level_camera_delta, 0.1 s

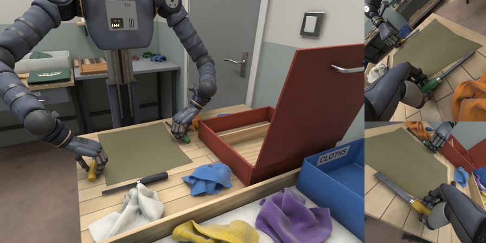R -295 485 595, 0 100 0, 93 0 37, 17, tips 17 30 124, 21 63 126, 5 62 125, -13 60 122, -28 59 109. L 2 486 815, 0 100 0, 91 0 42, 17, tips 17 -31 123, 21 -63 125, 4 -62 125, -12 -61 122, -28 -60 109. Base. Camera 1304, 0 46 89, 100 -1 0

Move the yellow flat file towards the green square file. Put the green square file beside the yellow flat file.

R500498500500500500485t500528489i499481492m500493497r500497499l500500500 L500497500500500500485t502468486i499519493m500510496r500504498l500499500 B500500500
